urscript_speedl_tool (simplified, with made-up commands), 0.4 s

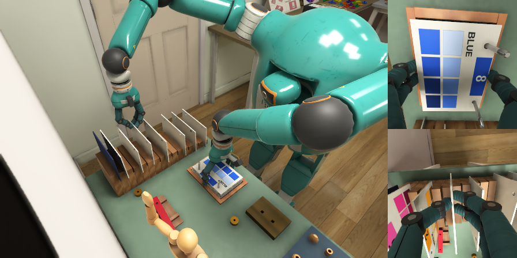R -220 545 616, 1 100 0, 79 -1 62, 0, tips 0 -7 145, 12 7 147, -12 7 146. L 77 682 509, -2 100 -1, -78 -2 -63, 101, tips 0 62 145, 12 -56 146, -12 -56 146. Base. Camera 1472, -1 68 73, 100 1 0

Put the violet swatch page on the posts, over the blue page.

right: speedl(in_tool([0.000, 0.001, -0.006, 0.00, 0.00, 0.00]), a=5)
right: rq_move(255)
right: set_thumb([0.000, 0.010, -0.008])
right: set_index([0.000, -0.008, -0.004])
right: set_middle([0.000, -0.008, -0.006])
left: speedl(in_tool([0.000, 0.000, 0.000, 0.00, 0.00, 0.00]), a=5)
left: rq_move(81)
left: set_thumb([0.000, 0.008, -0.001])
left: set_index([0.000, -0.005, -0.002])
left: set_middle([0.000, -0.004, -0.001])
set_base([0.000, 0.000, 0.000])
